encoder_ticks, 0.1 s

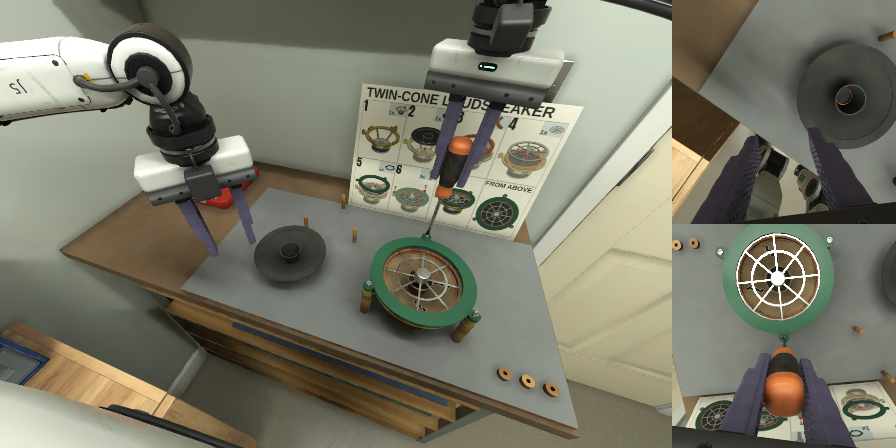R joints 112 12 -93 65 -71 100 -108, 524 -63 248, 0 0 -100, 31 95 0, 29. L joints 115 62 -104 120 -76 92 -82, 380 266 149, 0 0 -100, 66 -75 0, 51. Torso joints 384. Base. Head 15 45. Camera 148 21 476, 68 18 -71, 26 -97 0
3326,2190,988,2789,1240,3191,815,29,3359,2755,868,3413,1187,3091,1115,51,384,0,0,2048,2219,2560

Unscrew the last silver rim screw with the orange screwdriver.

3312,2186,1012,2778,1221,3210,560,19,3359,2755,868,3413,1188,3091,1115,51,384,0,0,2048,2219,2560
